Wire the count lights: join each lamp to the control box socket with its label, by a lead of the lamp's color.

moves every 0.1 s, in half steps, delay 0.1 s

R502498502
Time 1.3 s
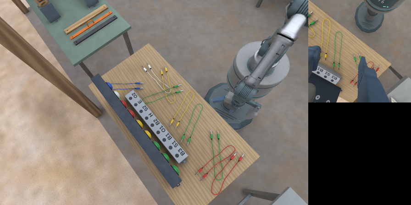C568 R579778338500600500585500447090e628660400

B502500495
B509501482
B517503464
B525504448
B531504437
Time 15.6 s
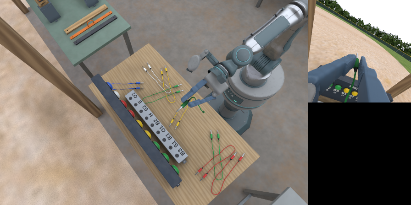C568 R507671311421516441439479576011e634656406

R503454504
R502474502
R502488502
R502496502500502500500
R504496501
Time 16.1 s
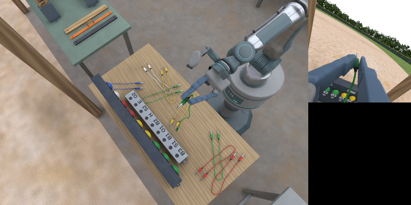C568 R507666311420512441440479577011e635656406

hold
hold
hold
R500498502500498500500
hold
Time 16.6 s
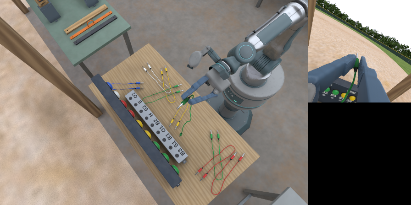C568 R507666311420512441440479577011e635656406

R502498502500500500500
hold
hold
hold
hold
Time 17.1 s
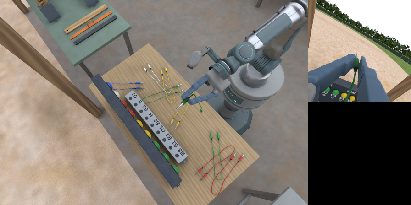C568 R507666311420512441440479577011e635656406

hold
hold
hold
hold
hold
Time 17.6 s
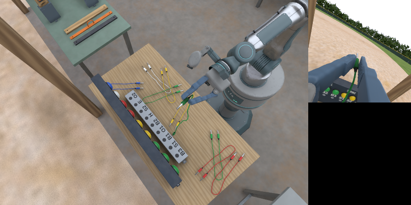C568 R507666311420512441440479577011e635656406

hold
hold
hold
hold
hold
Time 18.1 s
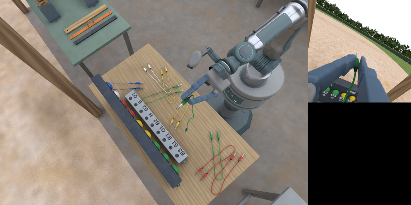C568 R507666311420512441440479577011e635656406

hold
hold
hold
hold
hold
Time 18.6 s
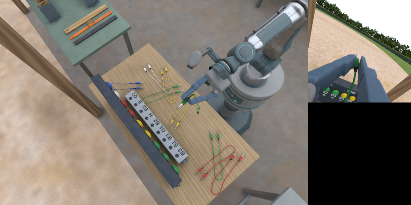C568 R507666311420512441440479577011e635656406

hold
hold
hold
hold
hold
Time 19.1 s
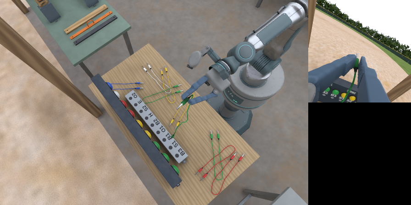C568 R507666311420512441440479577011e635656406

hold
hold
hold
hold
hold
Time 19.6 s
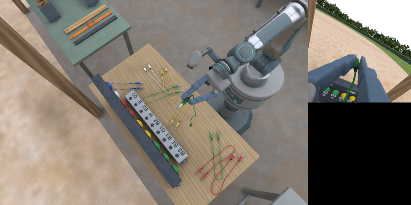C568 R507666311420512441440479577011e635656406

hold
hold
hold
hold
R499512518502506498500
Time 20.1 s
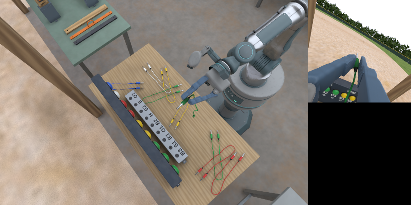C568 R507666311420512441440479577011e635656406

R497528533501510496500
R495534541501512496500
R493536544503512495500
R491536544503512493500
R491538546501514494500
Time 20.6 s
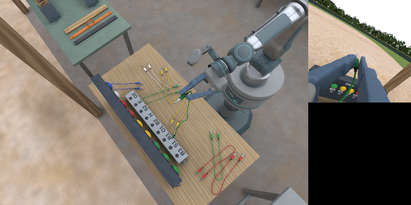C568 R505674320416516449446480582011e637656407

R492538552501516494500
R491536558501516496500
R489536571501518496500
R487536581501520496500
R488536585501520496500
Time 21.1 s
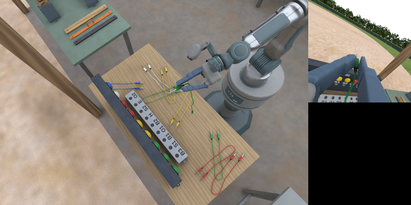C568 R502683336410520462458481589011e641657409

R490538585501520496500
R498538575502520498500
R508536562502516498500
R515534540502512498500
R518536523501508496500
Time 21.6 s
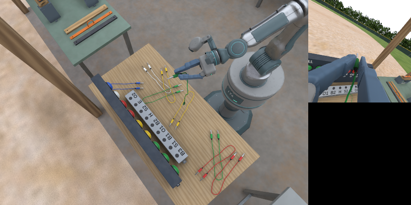C568 R502693353406523475471482594011e646657410

R519540515501506496500
R520540513501504496500
R525544514501504496500
R530552511501504496500
R541562491503500495500
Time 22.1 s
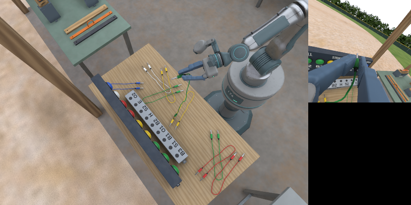C568 R508704357406526480474481595011e648658412

R551568467503494495500
R557574450505490493500
R556576444505486493500
R549576441507486493500
R545576440507486493500
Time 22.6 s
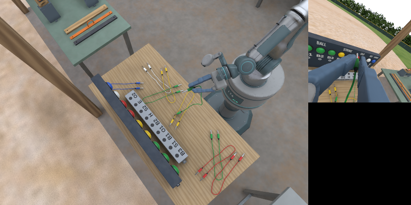C568 R521724345409532474466479592011e644657414

R541576439507486493500
R539578439507486493500
R535576440507486493500
R531576440507486495500
R525574441507488495500
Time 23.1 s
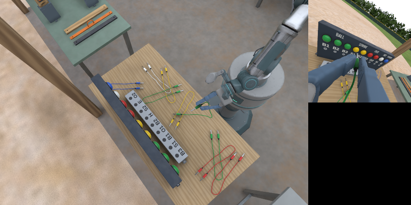C568 R529744329414539466455475585011e632656404

R521576442507488495500
R515576441507490495500
R509576442506492497500
R502574441504492497500
R496574440504492497500
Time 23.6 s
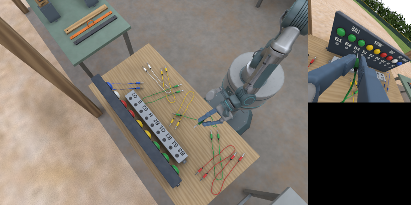C568 R532764313418543462447472580011e617659383

R490574439502494498500
R484574438500496500500
R480574438496496501500
R476574439496496501500
R469572436494496503500
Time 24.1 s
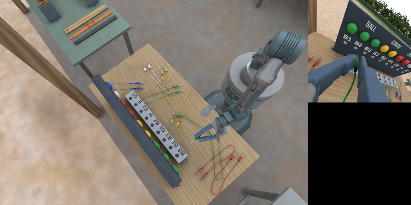C568 R528784297420544459444472578011e602671359

R463572433490498504500
R459570434488498504500
R460564440490498504500
R468556453492498501500
R480546467
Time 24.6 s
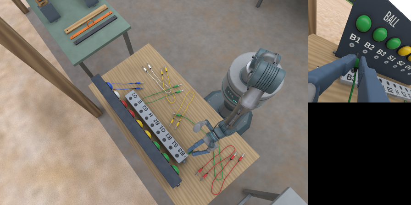C568 R518802280420538454444477579011e589689340

R486534474496500501500
R483524472
R467520461494500503500
R456514453493500505500
R464508463
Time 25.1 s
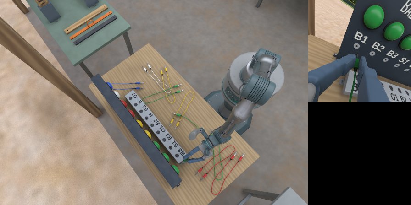C568 R511810270419535453444479580011e584700332

R481500483496500503500
R493494497
R496496501
hold
hold
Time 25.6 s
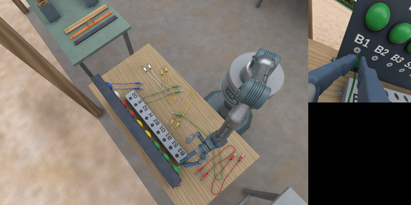C568 R508810267419533453445479581011e583703332

R500496502
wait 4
R499496504
hold
hold
hold
R495498495502502498500
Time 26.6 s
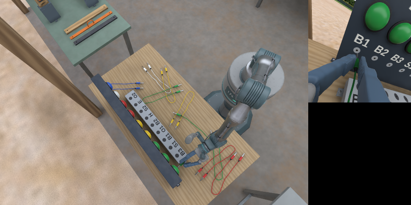C568 R507810267419533453445479581011e583703332

R488498488502504498500
R486498488502504498500
R489498494
R491496495
R491496495
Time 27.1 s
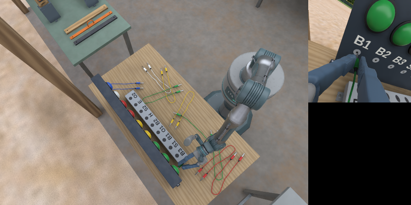C568 R504810264418535455446479582011e583704331

R491496495
R491498495
hold
hold
hold
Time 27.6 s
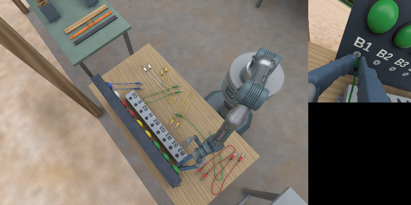C568 R503811263418535455446479581011e582705331

R494496499
R487496494498502502500
R484496490
R484496490
R482496489
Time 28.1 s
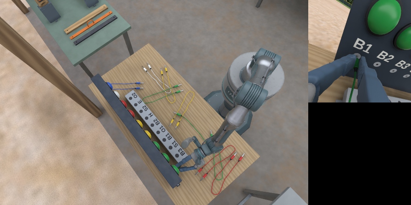C568 R500811261418534455447479582011e581706330

R482496489
R482496489
R487496492
R489496494
R489496494
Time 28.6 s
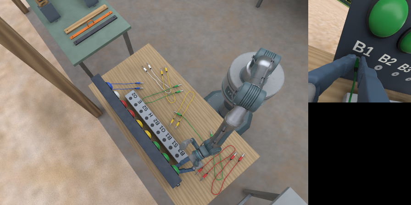C568 R498811259418535455447479582011e580708330

R487494492498500502500
R484494490
R482494491496500503500
hold
hold
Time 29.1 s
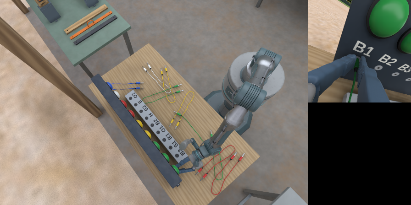C568 R498811259418535455446479582011e580708330

R489494496498500502500
R496496501
R501496504500500500500
R503496506
hold
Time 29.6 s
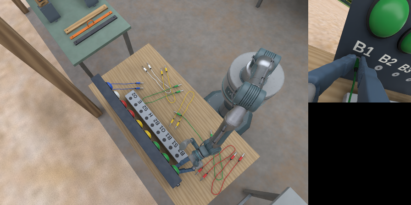C568 R498811259418535455446479581011e580707330

hold
hold
R503496506500502500512
hold
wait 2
R501496504
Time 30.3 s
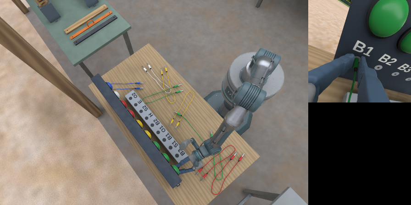C568 R499811259418535455446479582023e581707330

hold
R505494505
R514490514
R528480522502496500500
R543468529506492499500
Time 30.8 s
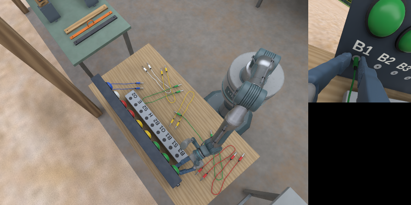C568 R500810261418536455446479582023e582704331

R552464530514488500500
R549468528522482500500
R541476526527476502500
R531482525529474501500
R524486524529472503500
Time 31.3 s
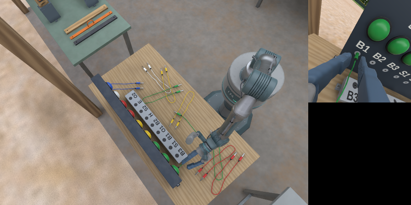C568 R512803268425543450435466568023e587691340

R520490525529472503500
R517492528529474505500
R515492528529474505500
R513494528529474505500
R511498531529474505500
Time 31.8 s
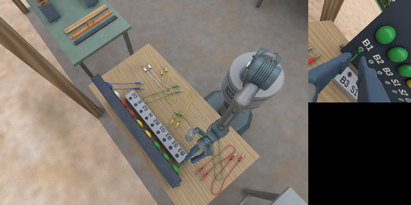C568 R517801274436554446424448539023e588683348

R509498531527474506500
R507500531528474508500
R505500532528472508500
R505502532528472508500
R503502532528474508500
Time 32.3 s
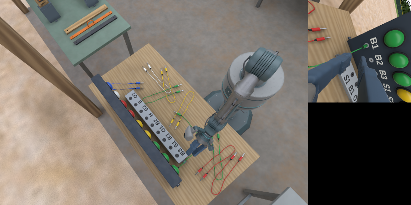C568 R519802281445564446422438505023e587679355

R505502532528474508500
R503504530528474508500
R503504530526472508500
R501504530526472508500
R501504532528472508500
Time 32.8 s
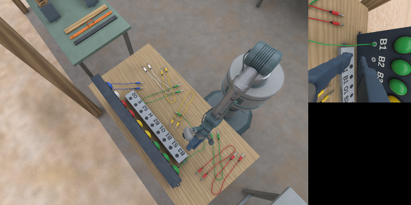C568 R519803288452572450429435474023e587677358

R501504530528472508500
R501504530526472508500
R501504530526474508500
R501504530526474510500
R501504528528472510500
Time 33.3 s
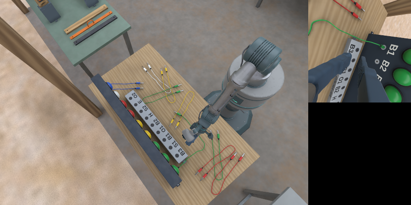C568 R519805297459581458446441440023e587675362

R501504530528472508500
R501504528526472508500
R501504528525472506500
R499504529525472506500
R499504529525472506500
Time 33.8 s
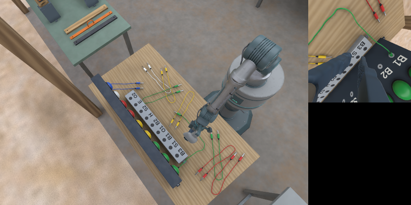C568 R519806304463587468468455416023e586675364

R499504529525472506500
R498504527527472506500
R499506529527472506500
R501506528527472506500
R499504529525472506500
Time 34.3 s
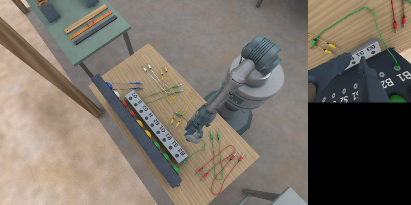C568 R518808311465591479494476403023e586675364

R498504527525472506500
R498504527527472506500
R498504527527472504500
R498504527527472504500
R497504529527472504500
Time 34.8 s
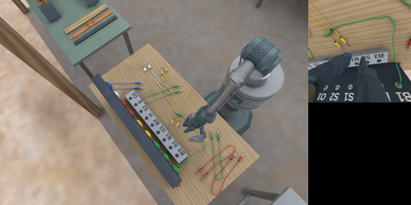C568 R517810317465593492520499402023e585676362

R499504529529472503500
R498504527529472503500
R498504527529472503500
R496504527529474501500
R496504527529474501500
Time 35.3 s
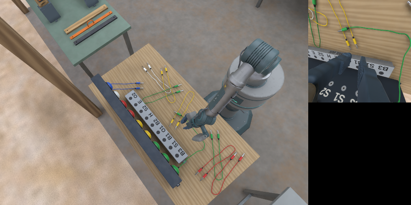C568 R516812324462592506543524413023e584678360

R496504527529474501500
R498504527529474501500
R498504527529474501500
R498504525529472501500
R498502525528474499500
